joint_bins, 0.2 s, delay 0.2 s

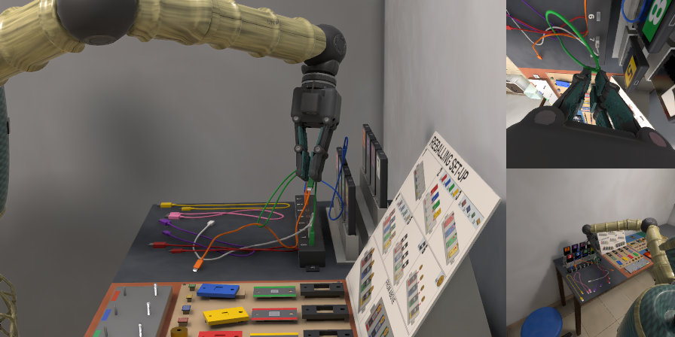R joints 122 53 50 93 -82 -100 -25, 732 -485 163, -24 -36 -90, 84 -55 0, 10. Torso joints 565. Base. Camera 284 -1889 521, 23 94 -23, 97 -24 -3

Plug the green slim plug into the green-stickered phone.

130 132 132 124 138 136 148 0 128 128 128 128
